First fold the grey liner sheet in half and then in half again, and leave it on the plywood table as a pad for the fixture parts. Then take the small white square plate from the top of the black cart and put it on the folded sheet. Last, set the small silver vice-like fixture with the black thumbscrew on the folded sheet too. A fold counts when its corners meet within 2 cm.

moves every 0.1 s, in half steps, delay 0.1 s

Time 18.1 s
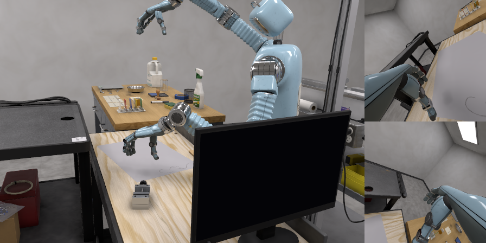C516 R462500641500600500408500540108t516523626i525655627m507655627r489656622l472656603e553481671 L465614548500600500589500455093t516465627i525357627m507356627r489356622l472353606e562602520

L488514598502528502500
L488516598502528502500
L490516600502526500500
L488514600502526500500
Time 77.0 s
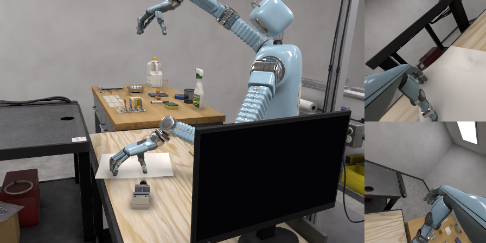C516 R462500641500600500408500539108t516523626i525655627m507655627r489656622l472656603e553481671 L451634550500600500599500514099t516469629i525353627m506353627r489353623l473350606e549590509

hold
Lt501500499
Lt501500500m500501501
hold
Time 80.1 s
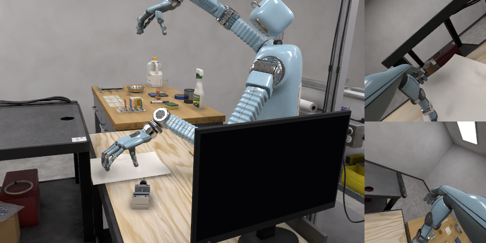C516 R462500641500600500408500539108t516523626i525655627m507655627r489656622l472656603e553481670 L441625546495600500593505537098t516468628i525353627m507354628r489353623l473350606e541592517

L418512518498502518500
L424512518498502518500
L434512514500500514500
L448508512500500512500
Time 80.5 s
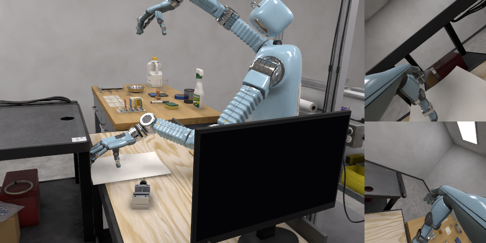C516 R462500641500600500408500540108t516523626i525655627m507655627r489656622l472656603e553481671 L422627550484599498592516536100t516469628i525353627m506353628r489353623l473350606e531591527

L472504508
L492500502500500504500
hold
hold
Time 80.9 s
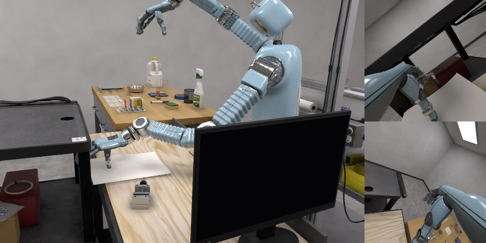C516 R462500641500600500408500540108t516523626i525655627m507655627r489656622l472656603e553481670 L415628552479598498591521536099t516469629i525353627m506353628r489353623l473350606e528590532

hold
hold
L502500500t505497501i500497500m500499500
Lt535475499i501480494m500491499r500495499l499500500
Lt558446481i503459480m500463494r498481496l496494496
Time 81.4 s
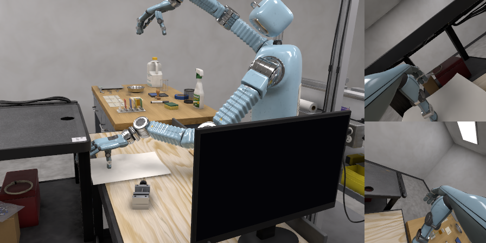C516 R462500641500600500408500539108t516523626i525655627m507655627r489656622l472656603e553481670 L415629551478598498591521536099t517469629i525353627m506353628r489353623l473350606e528591531

Lt555423456i504451465m499440476r495460486l491488491
Lt517417437i503464467m498444469r493453474l486480479
Lt488440449m498470477r494463471l487481476
Li500494491m499490488
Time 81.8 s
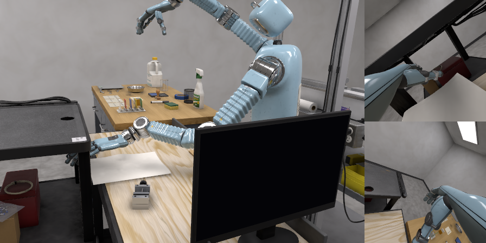C516 R462500641500600500408500539108t516523626i525655627m507655627r489656622l472656603e553481670 L415629551478598498591521536079t583394590i529302596m505295608r484314610l464338597e528591531

Lt488490493i500501501m500499497l496495492
Li498519519m500510510r500502503
Lt501502502i496551530m500539526r502524522l502510511
Lt501502503i496564520m501565525r504556530l506534523
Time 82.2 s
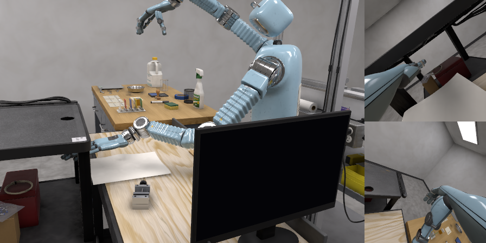C516 R462500641500600500408500539108t516523626i525655627m507655627r489656622l472656603e553481670 L415629551478598498591521536051t563363563i529301594m504288599r481296591l456325579e528591531

Li497557505m501565513r504572519l509555519
Lt503503503i499532496m501545498r503557502l508555506
Lm500522496r501530495l504532498
Li500505499m500509497r500510497l501513498
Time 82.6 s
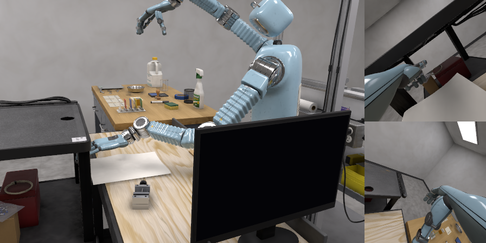C516 R462500641500600500408500539108t516523626i525655627m507655627r489656622l472656603e553481670 L415629551478598498591521536000t564365566i524372614m505362623r486369618l465379601e528591531

Lr500503499l501505498
Lt508505502i503504503m501504504r502503503l501503503
Lt514509503m503504504r501508499l500503503
Lt514510503i502504503m501509499r500509499l500503503
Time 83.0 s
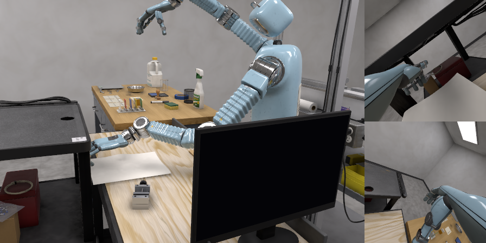C516 R462500641500600500408500539108t516523626i525655627m507655627r489656622l472656603e553481670 L415629551478598498591521536000t567367568i525377613m506371621r486379615l467393599e528591531

Lt513511502i501506502m500509499r500509499l500500502
Lt513512502i501506501m499509499r500508499l500498502
Lt512512501i500506501m500509498r501508499
Lt512512501i500506501m500509498r500508499l500498502
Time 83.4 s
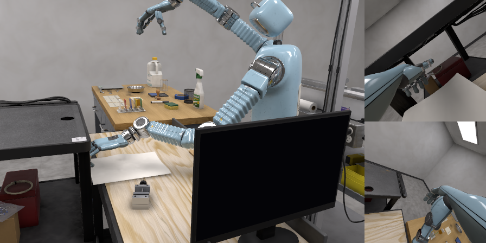C516 R462500641500600500408500539108t516523626i525655627m507655627r489656622l472656603e553481670 L415629551478598498591521536000t584380571i527384617m507381622r487390615l467394603e528591531

Lt511513500i499506501m500509498r500507499l500497501
Lt510514500i499506500m500508498r500506500l500497501
Lt509514500i499506500m500507499r501506500l499497501
Lt509515499i499506500m500507499r501506500
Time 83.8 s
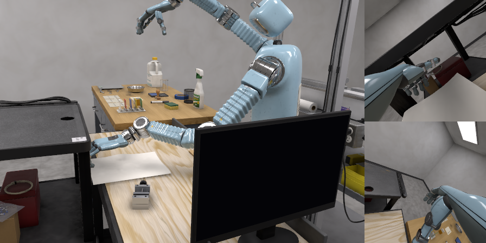C516 R462500641500600500408500539108t516523626i525655627m507655627r489656622l472656603e553481670 L415629551478598498591521536000t598396572i527391618m507392620r487399614l467390605e528591531

Lt508515499i499506500m499506499r501506499l499498501
Lt508515499i499506500m499506499r500506499l500498501
L494502498t507515499i499506500m499506499r500506499l500498501
L480508494t506516498i499506500m500506499r500506499
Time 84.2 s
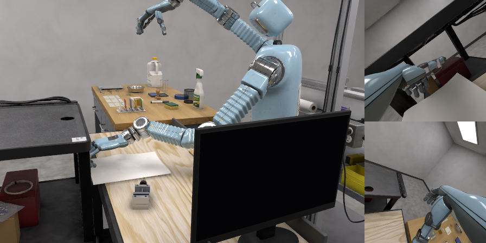C516 R462500641500600500408500539108t516523626i525655627m507655627r489656622l472656603e553481670 L415629551478598498591521536000t609413571i526398618m506400618r488406613l466388606e528591531

L472514492t505516498i499506499m500506499r500506499
L470514492t505516497i499506499m500506499r500506499
L472514490t503511498i499506499m500506499r500506499
L474512490i499506499m500506499r501506499
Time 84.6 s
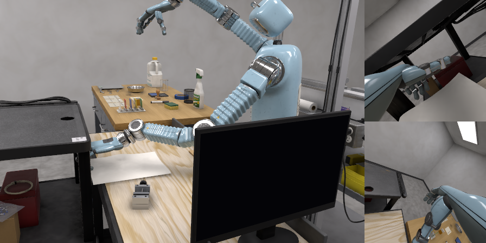C516 R462500641500600500408500539108t516523626i525655627m507655627r489656622l472656603e553481670 L409632550479598498591521536009t616432569i524406617m506407617r488414612l466386607e524589535

L476516490t501504499i499506499m500506499r501506498
L478520490i499506499m500506499r500505498
L484524494i499506499m500506498r500503499
L492530498t500503500i499506499m499506498
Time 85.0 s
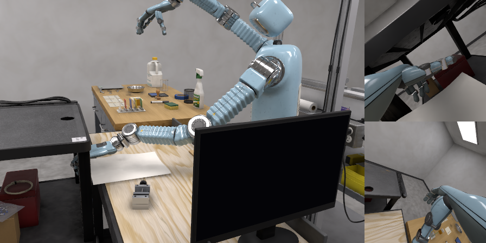C516 R462500641500600500408500540108t516523626i525655627m507655627r489656622l472656603e553481670 L404636547478598498591521536009t618440567i523413616m506415616r489421610l466386607e520586539

L502532500i499506498
L508528504t500502500
L516522506t500498500
L526510510i500501500
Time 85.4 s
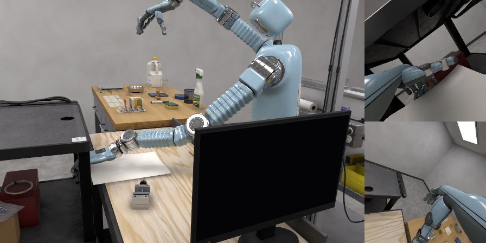C516 R462500641500600500408500540108t516523626i525655627m507655627r489656622l472656603e553481670 L403642547478598499591521536005t618442567i522420614m505421614r489423610l466386607e519586543

L530498512
L532494512t500501500
L524488508t500503500
L512476504
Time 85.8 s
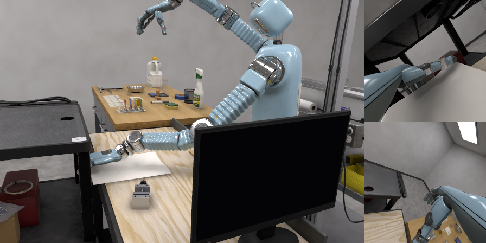C516 R462500641500600500408500539108t516523626i525655627m507655627r489656622l472656603e553481670 L409643550478598498591521536003t618440567i522421614m505421614r489423610l466386607e524590540

L502466500t500499500e500492480
L500466500
L500474500
Lt500501500
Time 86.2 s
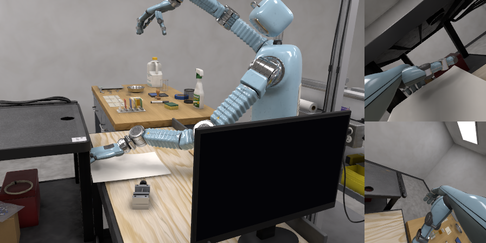C516 R462500641500600500408500539108t516523626i525655627m507655627r489656622l472656603e553481670 L411637550478598498591521536004t618441567i522421614m505421614r489423610l466386607e525590536

hold
hold
L500498502t500499500
hold
L516498506
